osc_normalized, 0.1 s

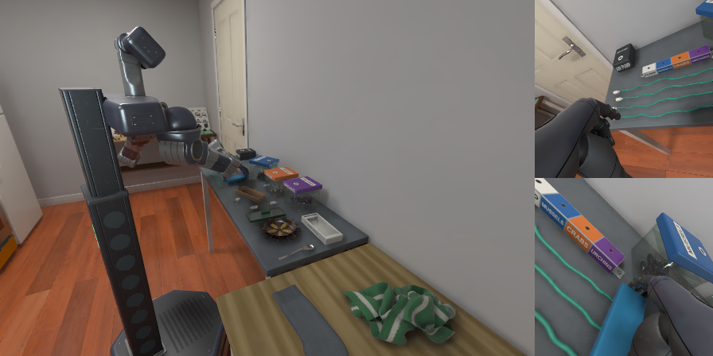R 537 209 22, 0 0 -100, 99 -11 0, 96, tips 15 -22 117, 21 117 117, 4 117 119, -12 117 116, -29 107 101. L 365 480 213, 0 0 -100, -97 -25 0, 72, tips 15 12 123, 15 -105 124, 6 -44 75, -10 -40 66, -22 -39 60. Base. Camera -192 -915 559, 61 70 -37, 76 -66 1

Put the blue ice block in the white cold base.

[0.000, -0.104, 0.082, -0.002, -0.009, 0.056, -1.00, 0.000, 0.000, 0.000, 0.000, 0.000, 0.000, 0.000, 0.000, 0.000, 0.000, 0.000, 0.000, 0.000, 0.000, 0.000, 0.000, 0.000, 0.000, 0.000, 0.000, 0.000, -0.50, 0.000, 0.000, 0.000, 0.000, 0.000, 0.000, 0.000, 0.000, 0.000, 0.000, 0.000, 0.000, 0.000, 0.000, 0.000, 0.000, 0.000, 0.000]
